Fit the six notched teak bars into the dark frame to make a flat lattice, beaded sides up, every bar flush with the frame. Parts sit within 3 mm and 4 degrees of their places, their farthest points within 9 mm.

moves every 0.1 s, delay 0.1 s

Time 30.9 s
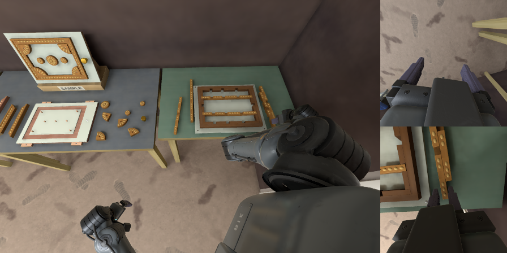C564 R621691356495594534599500512024e543644301 L417703239500600500554500584094e482649176 E442564

R500510500
R499515501
R499517502
R499514507
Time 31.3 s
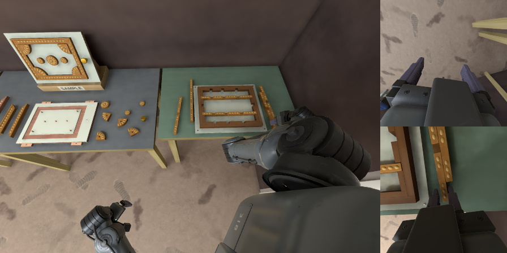C564 R621696356495594534599500512024e544645299 L417703239500600500554500584094e482649176 E442564

R499508512
R498504515
R498501517500500499500
R497500517
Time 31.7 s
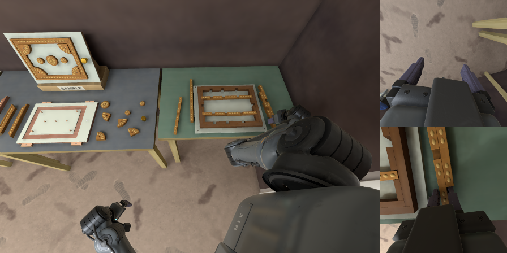C564 R620700363496594534599500512024e547646296 L417703239500600500554500584094e482649176 E442564

R498500517
R498500518
R498500518
R498500517
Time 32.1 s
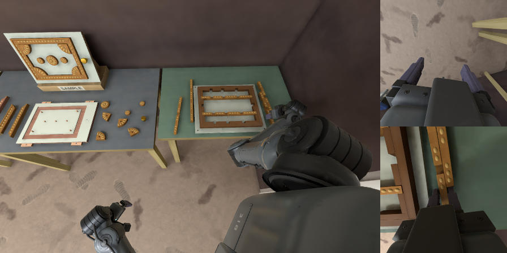C564 R619700370496594533599500512024e551646296 L417703239500600500554500584094e482649176 E442564

R498500516
R498500514
R499500511
R499500506
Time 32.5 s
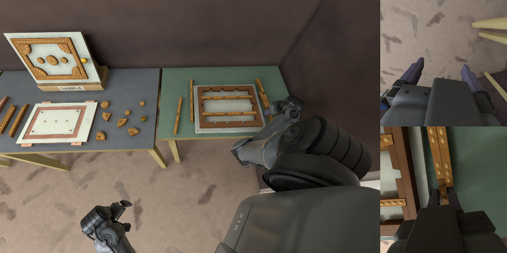C564 R618700376496594534599500512024e554646297 L417703239500600500554500584094e482649176 E442564

hold
hold
R500500500500500500476
hold
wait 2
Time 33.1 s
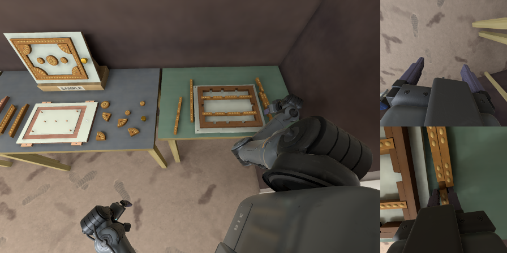C564 R618700377496594534599500512018e554646298 L417703239500600500554500584094e482649176 E442564

hold
hold
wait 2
R500493500
R499485500
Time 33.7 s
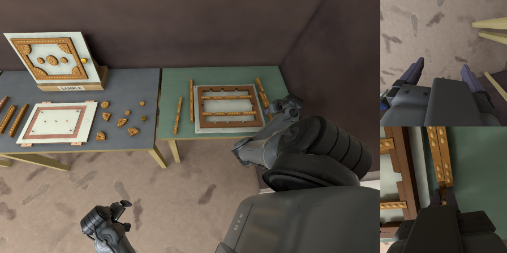C564 R618699377496594534599500512016e554646298 L417703239500600500554500584094e482649176 E442564

R496473501
R490465502
R476470504501502499500
R463481505501503497500
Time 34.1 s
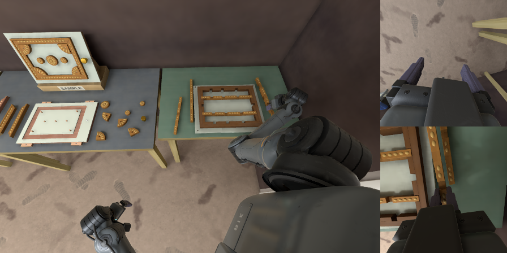C564 R615687377497594534599499511016e551645300 L417703239500600500554500584094e482649176 E442564

R455491505500503497500
R453497506501503497500
R453499508501503497500
R453501507501503497500
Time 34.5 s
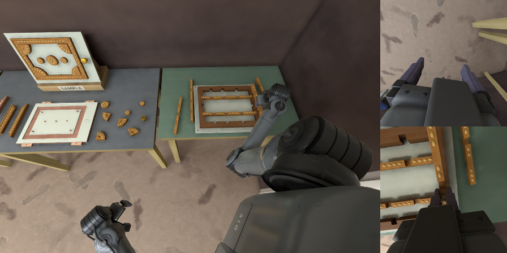C564 R595683380504594535600494506016e547648287 L417703239500600500554500584094e482649176 E442564

R456506507501502497500
R461511506501502498500
R474513504
R488513502
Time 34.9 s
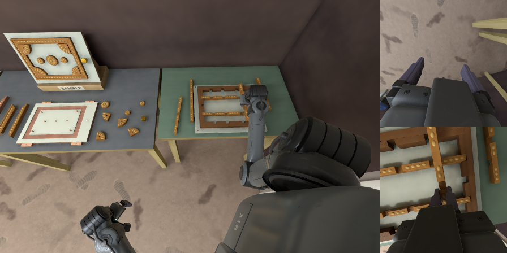C564 R577687383509593535599489502016e559649275 L417703239500600500554500584094e482649176 E442564

R496508501500500500500
hold
hold
hold
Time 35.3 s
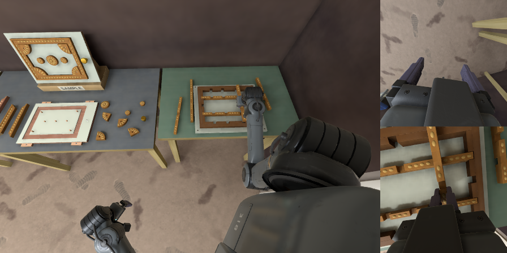C564 R575690383509593535599489502016e561649274 L417703239500600500554500584094e482649176 E442564

R500500500
R501502500
R501505500
R501505500501500500500
R500504500
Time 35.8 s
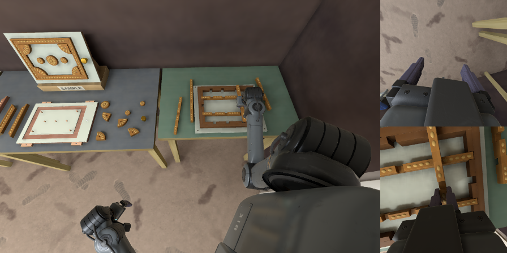C564 R576691383509593535599489502016e561649274 L417703239500600500554500584094e482649176 E442564

R499503500501501500500
R497503499
R497503497502501501500
R499503496
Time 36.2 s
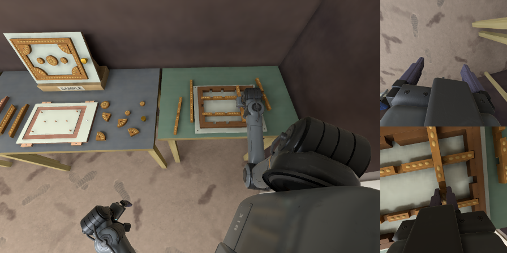C564 R575692383510593536599489501016e562649273 L417703239500600500554500584094e482649176 E442564

R500502497
R500502498499500500500
R499503499498500501500
R498504499498499502500
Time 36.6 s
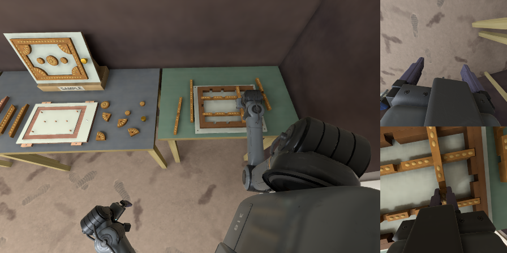C564 R575692382509592537599490501016e561649272 L417703239500600500554500584094e482649176 E442564

R498505499497499504500
R499504499498500506500
R499505499499500506500
R499506499499500504500
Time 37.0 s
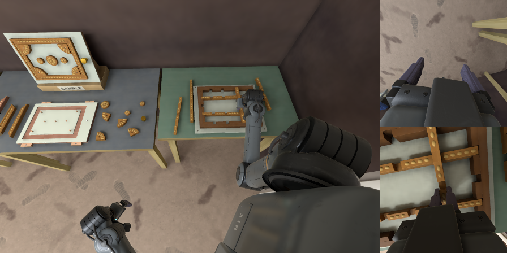C564 R575694382503594535600496502016e554650275 L417703239500600500554500584094e482649176 E442564

R500506499500500503500
R500506500
R500505500500500500518
R501502500
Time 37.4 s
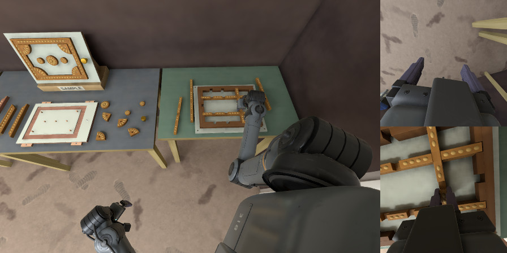C564 R575696382499594534600500502016e549649277 L417703239500600500554500584094e482649176 E442564

R501501500
hold
hold
hold
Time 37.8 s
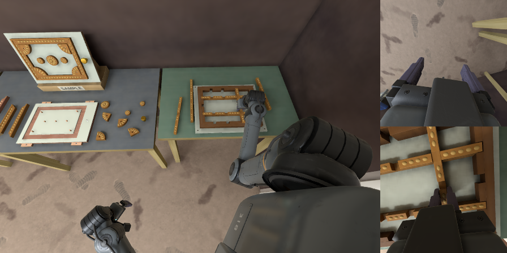C564 R575697382499594534600500502026e549649277 L417703239500600500554500584094e482649176 E442564

hold
hold
hold
R500492500
R501483501
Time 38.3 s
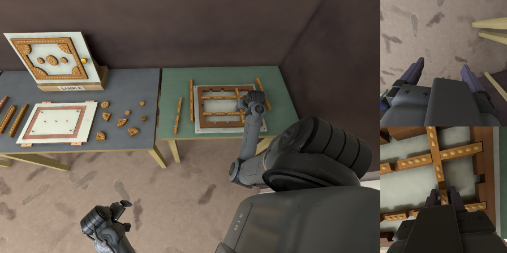C564 R575696382499594534600500502034e549649277 L417703239500600500554500584094e482649176 E442564

R509474507
R519470515500499500500
R531478524500498500500
R539490529499497500500
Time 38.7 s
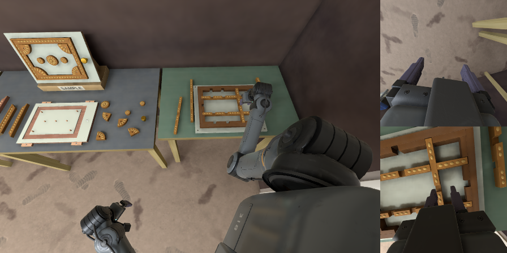C564 R581685387499594535600500503034e548649283 L417703239500600500554500584094e482649176 E442564

R543497531499497500500
R545499532500497500500
R544499532501498500500
R543500531501498499500
